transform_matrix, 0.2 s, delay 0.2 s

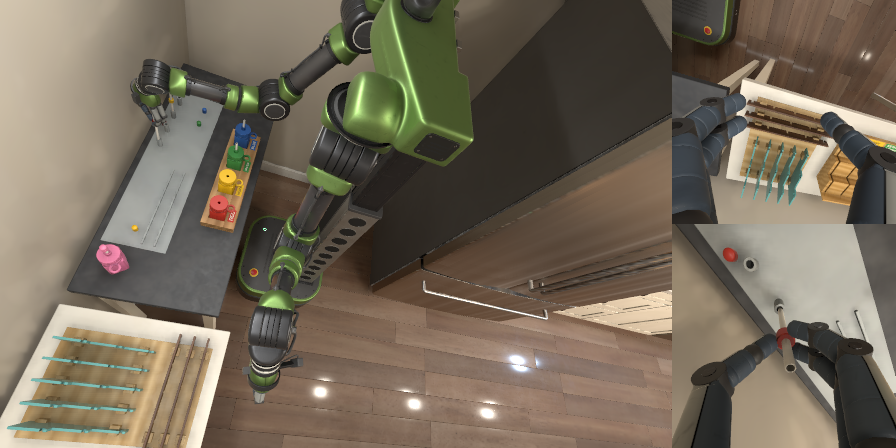R 642 -105 993, -7 3 -100, -90 44 7, 8, tips 0 -14 145, 12 12 147, -12 11 146. L 117 631 1151, 0 0 -100, -22 97 0, 70, tips 0 44 146, 12 -43 147, -12 -43 147. Base. Camera 213 655 2012, -24 -46 -85, -94 -13 33
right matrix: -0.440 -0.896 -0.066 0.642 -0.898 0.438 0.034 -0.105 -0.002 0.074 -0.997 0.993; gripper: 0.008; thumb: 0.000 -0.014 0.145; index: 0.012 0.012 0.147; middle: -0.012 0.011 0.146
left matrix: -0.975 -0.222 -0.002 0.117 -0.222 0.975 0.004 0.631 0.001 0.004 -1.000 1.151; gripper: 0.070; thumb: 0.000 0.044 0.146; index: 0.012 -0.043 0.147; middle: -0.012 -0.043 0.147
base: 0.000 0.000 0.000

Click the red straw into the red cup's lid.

right matrix: -0.399 -0.914 -0.075 0.585 -0.917 0.398 0.028 -0.059 0.004 0.080 -0.997 1.078; gripper: 0.000; thumb: 0.000 -0.006 0.142; index: 0.012 0.004 0.144; middle: -0.012 0.007 0.144
left matrix: -0.975 -0.222 -0.001 0.117 -0.222 0.975 0.004 0.631 0.000 0.004 -1.000 1.151
